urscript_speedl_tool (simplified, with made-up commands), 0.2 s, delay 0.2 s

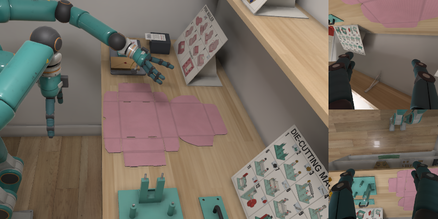R -239 632 724, 0 100 0, -15 0 99, 126, tips 0 -75 146, 12 74 147, -12 74 147. L 96 702 1130, 89 30 -34, 31 14 94, 126, tips 0 75 145, 12 -74 147, -12 -74 147. Base. Camera 1723, 8 62 78, 99 -13 0

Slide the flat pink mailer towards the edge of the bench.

right: speedl(in_tool([0.000, 0.000, 0.000, 0.00, 0.00, 0.00]), a=5)
right: rq_move(0)
right: set_thumb([0.000, 0.000, 0.000])
right: set_index([0.000, 0.000, 0.000])
right: set_middle([0.000, 0.000, 0.000])
left: speedl(in_tool([0.103, 0.127, -0.061, -0.72, 0.71, -0.12]), a=5)
left: rq_move(0)
left: set_thumb([0.000, 0.000, 0.000])
left: set_index([0.000, 0.000, 0.000])
left: set_middle([0.000, 0.000, 0.000])
set_base([0.000, 0.000, 0.00])
